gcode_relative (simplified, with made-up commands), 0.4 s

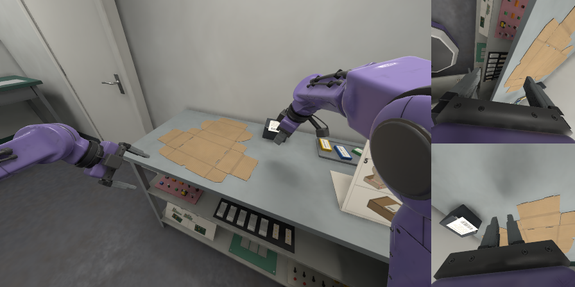R 565 -299 139, 33 3 -94, -62 76 -20, 20. L 480 212 108, 31 -50 -81, 80 -32 50, 94. Base. Camera 137 -8 458, 80 -8 -60, -10 -100 0

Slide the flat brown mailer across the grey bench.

T1 G91 G1 X0.2 Y0.0 Z-0.1
T2 G91 G1 X-15.7 Y-7.4 Z-15.4 A-1.0 B-5.2 C-3.7 S94.0
